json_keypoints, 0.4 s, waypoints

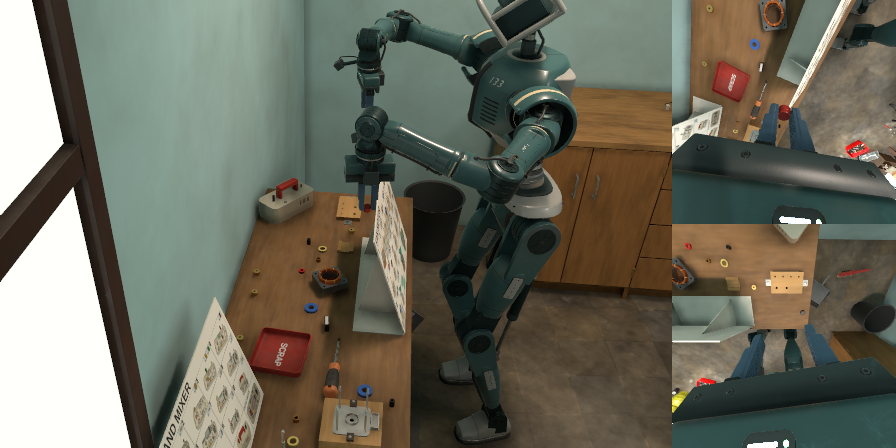R 431 -141 371, 0 -1 -100, 4 -100 1, 56. L 500 376 374, 0 0 -100, -100 2 0, 17. Base. Camera 729 1760 1275, -9 -82 -56, -99 10 2
{"right": {"points": [431.2, -140.1, 490.6, 429.1, -103.3, 370.1, 432.4, -179.6, 371.0]}, "left": {"points": [499.7, 376.6, 493.6, 481.7, 376.6, 373.5, 518.4, 375.8, 373.6]}, "base": [0.0, 0.0, 0.000]}

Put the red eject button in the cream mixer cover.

{"right": {"points": [430.4, -139.4, 491.8, 428.6, -102.4, 371.4, 431.8, -178.8, 372.1]}, "left": {"points": [499.5, 376.1, 493.8, 486.1, 377.3, 373.8, 513.8, 376.8, 373.9]}, "base": [-0.5, -1.8, -0.017]}
